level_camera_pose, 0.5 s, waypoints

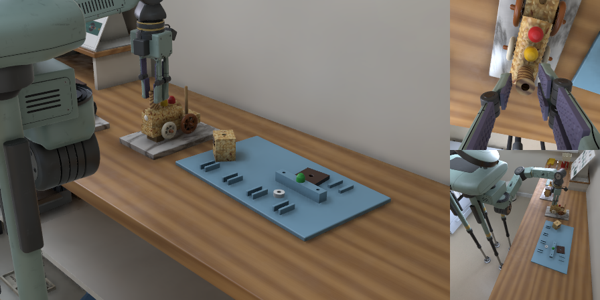R -167 495 1444, 0 100 0, 84 0 -54, 33. Base. Camera 632, 0 41 91, 100 -1 0
R458624611500600500584500446033 B500500500

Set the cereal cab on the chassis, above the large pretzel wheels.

R458618611500600500584500446033
